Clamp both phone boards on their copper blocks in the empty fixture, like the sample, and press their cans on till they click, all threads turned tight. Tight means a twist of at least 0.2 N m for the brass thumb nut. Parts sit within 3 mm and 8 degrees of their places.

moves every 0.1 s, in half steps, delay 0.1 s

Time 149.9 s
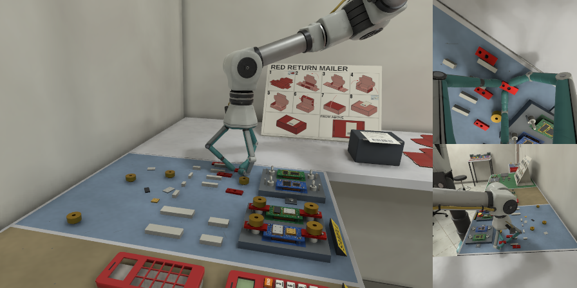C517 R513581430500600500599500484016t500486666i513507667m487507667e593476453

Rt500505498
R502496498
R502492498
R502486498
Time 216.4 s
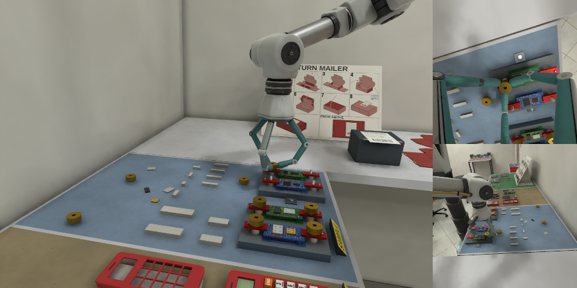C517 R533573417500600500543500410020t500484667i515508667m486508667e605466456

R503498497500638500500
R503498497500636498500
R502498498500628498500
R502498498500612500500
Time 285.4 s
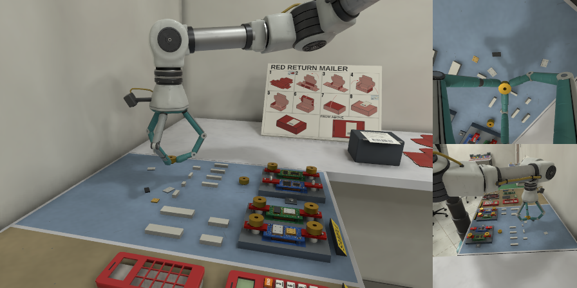C517 R474568409499600500514500599019t500484666i514508666m486508667e556483441

R593498487500414498500
R593500485500414498500i493498498m507495496
R591500485500414498500
R593500485500414498500
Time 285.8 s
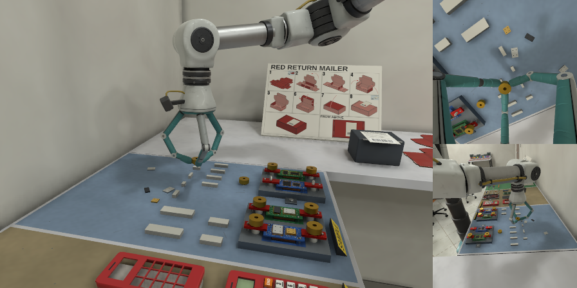C517 R491568406500600500460500591019t500484666i514508667m486508667e569479448

R593500485498414500500
R593500487498414500500
R593500487500414500500
R591500487500414498500
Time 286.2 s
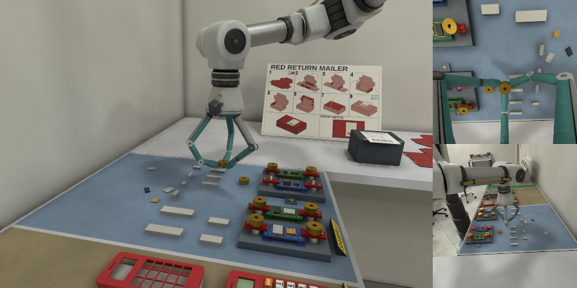C517 R504568405499600500425500566019t500484666i513508667m486508667e577475451

R591500485500414498500
R591502485500414498500
R585502485500420500500
R573502487500432500500
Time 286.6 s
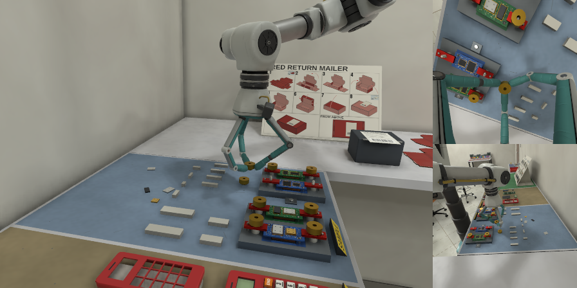C517 R519569403500600500402500522019t500484666i513508667m486508667e587470454

R551502490500452500500t500504498i494496497m508496496
R532504495500472498500
hold
hold
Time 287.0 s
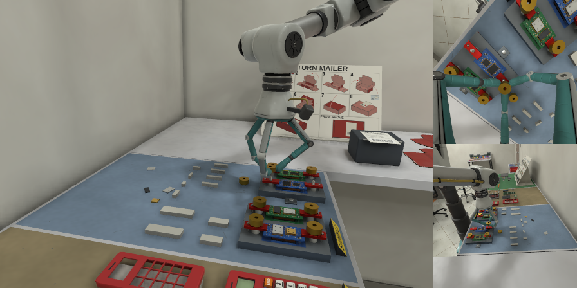C517 R529570401500600500401500489019t500484666i514508667m486508667e592467456

R502500498
R502500498500500500500
hold
hold
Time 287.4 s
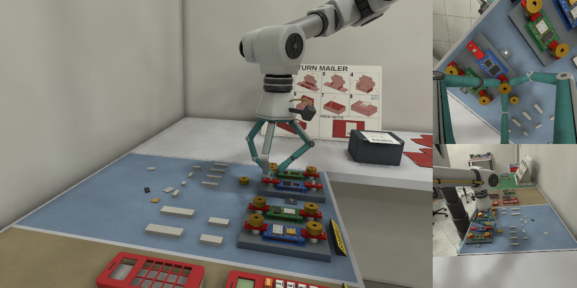C517 R530570402501600500401501488019t500484666i514508667m486508667e592467456

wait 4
R501498496
hold
hold
R502498498
R500500498
R500502498
R500504498
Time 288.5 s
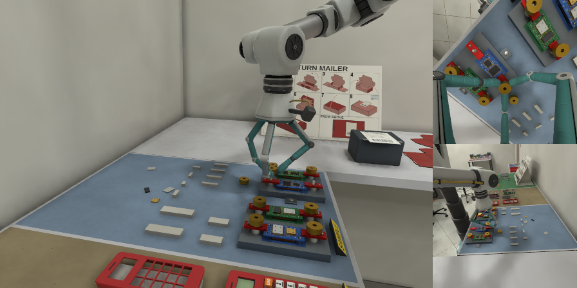C517 R529570401501600500401501488019t500484666i514508667m486508667e592467456

R500506500i493497496
R502508500
R502510498
R502512498
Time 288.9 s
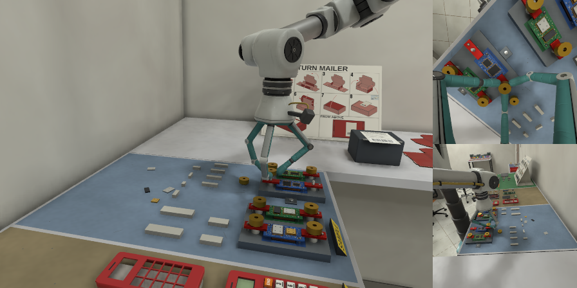C517 R529572402501600500401501488019t500484666i514508667m486508667e592468456

hold
R502504498
hold
hold
R502500498500522500500
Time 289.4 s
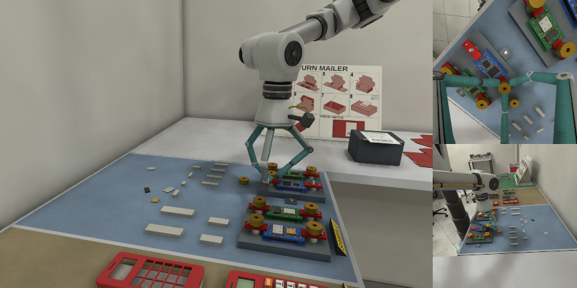C517 R529573402500600500401500488019t500484667i514508666m486508666e592469455

R502500498500548500500
R500500498500586500500
R500498498500614500500
R500498500500634500500
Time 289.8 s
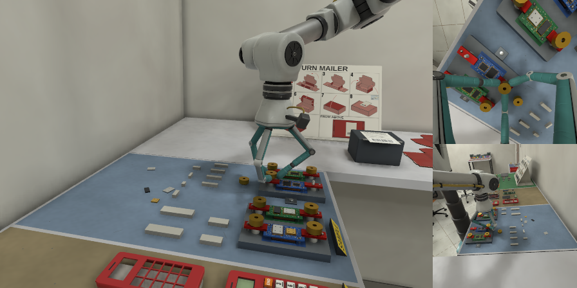C517 R529573402500600500401500510019t500484666i514507666m486508666e592469455

R502500500500642500500
R502500500500644500500
R502500500500646500500
R502500500500646500500
